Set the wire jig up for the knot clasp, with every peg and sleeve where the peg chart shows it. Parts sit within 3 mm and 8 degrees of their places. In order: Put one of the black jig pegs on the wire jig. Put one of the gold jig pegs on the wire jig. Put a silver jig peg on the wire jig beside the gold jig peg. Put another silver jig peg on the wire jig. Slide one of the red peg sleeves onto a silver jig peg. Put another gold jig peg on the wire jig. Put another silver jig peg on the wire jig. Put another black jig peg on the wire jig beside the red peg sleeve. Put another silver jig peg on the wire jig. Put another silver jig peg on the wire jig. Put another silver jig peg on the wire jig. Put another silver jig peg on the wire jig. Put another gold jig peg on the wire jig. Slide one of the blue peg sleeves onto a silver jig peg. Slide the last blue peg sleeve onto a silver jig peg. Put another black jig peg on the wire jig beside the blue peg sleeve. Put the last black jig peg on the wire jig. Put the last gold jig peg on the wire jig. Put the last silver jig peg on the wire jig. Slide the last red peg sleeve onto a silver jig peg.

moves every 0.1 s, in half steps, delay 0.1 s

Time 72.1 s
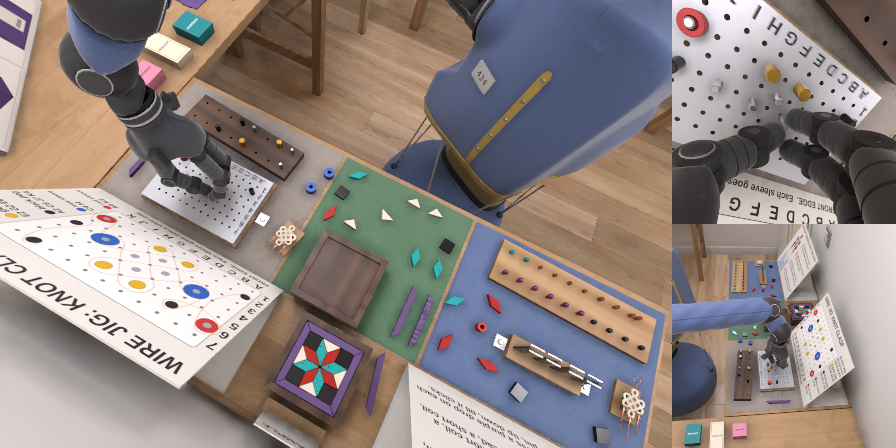C570 R449644318521597486598479506000t500490676i515511678m485506677e471545436

hold
R503500499t500501500i500497499
R503502499t500501500i500499500
R503502499t500498500i500502500m500502500
Rt500497500i500503500m500503500
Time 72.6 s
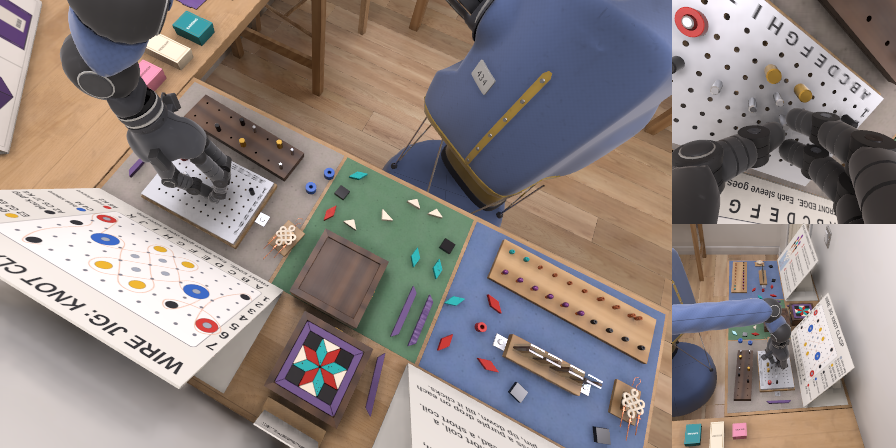C570 R449644318521597486598479506000t500489677i515511679m485506677e471545436

R502488501t500496500i500504500m500505500
R506478502t500496500i500504500
R518472509i500502500m500505501
R534472518m500504501
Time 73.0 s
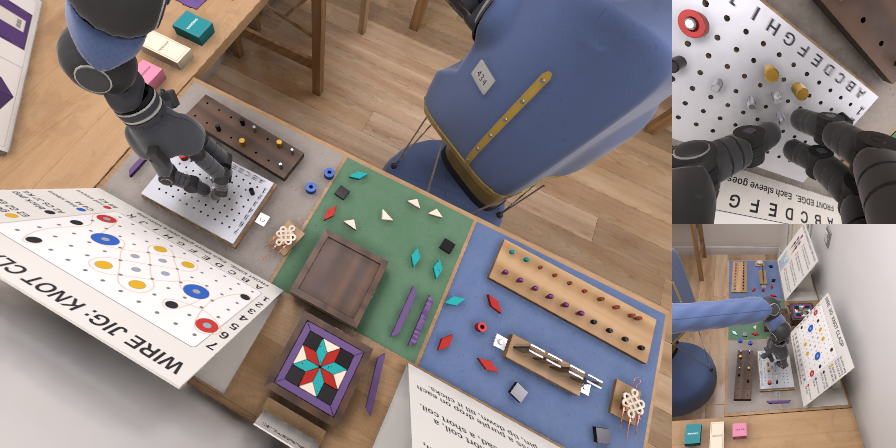C570 R449642319521597485598479506006t500485677i515515679m485511677e471544436

R559480536t500499500
R581488552m500502500e503496569
R594494559e505498576
R594496557m500501500e504504573
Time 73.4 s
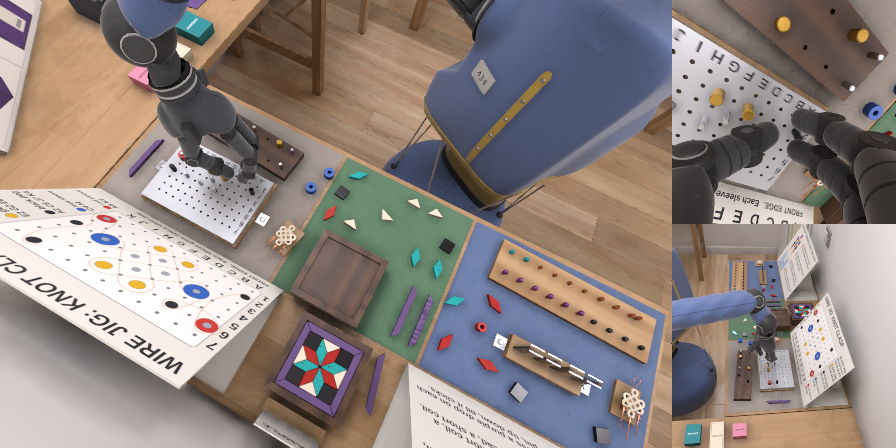C570 R463639328521597485598480506009t500484676i515516679m485514678e473542447

R592500556e501510568
R586504552e501512562
R565508538e499512544
R543510524
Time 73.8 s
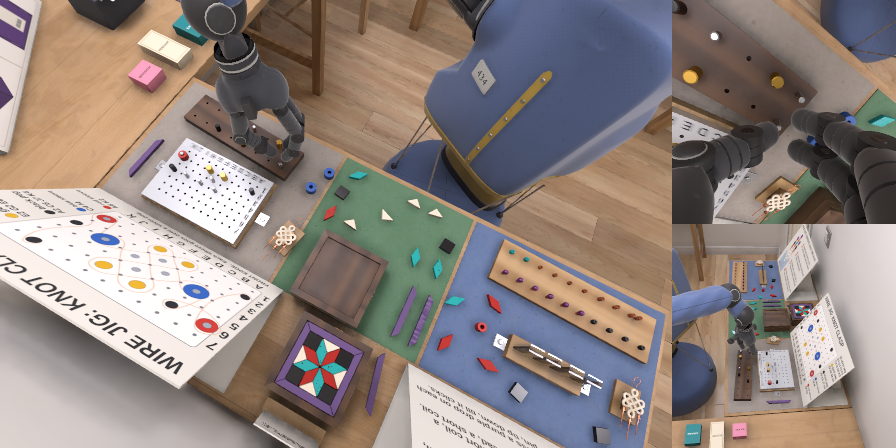C570 R481640339520597485598480506009t500484676i515516679m485515678e474543462

R519508511
hold
R503498499
hold
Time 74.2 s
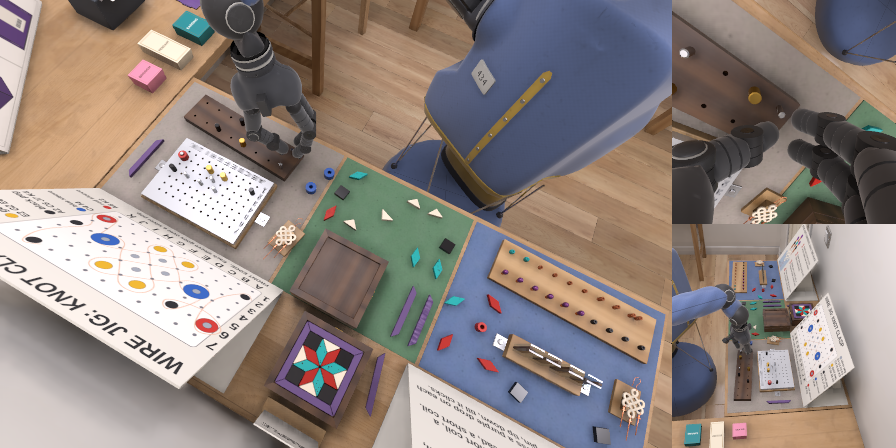C570 R484641342521597486598479506009t500484676i515516679m485515678e473544466

hold
hold
R502512501
R502526501
R502526501
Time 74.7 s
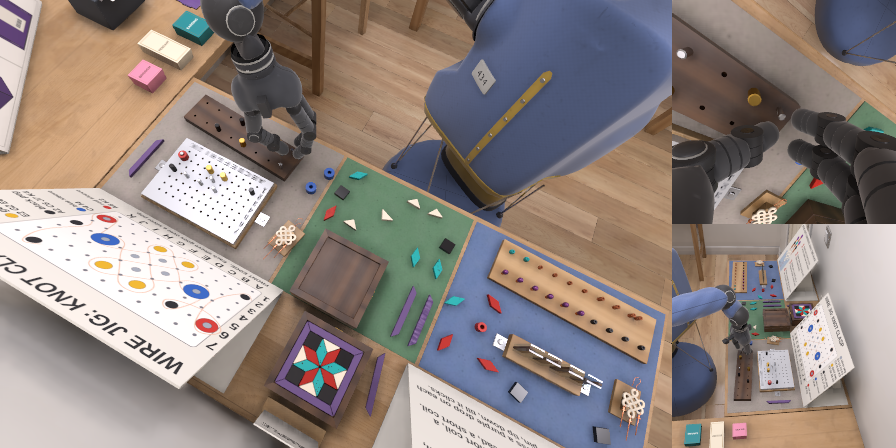C570 R485643342521597486598479506009t500484676i515516679m485515678e473545465

R503516499
R503506499
hold
hold
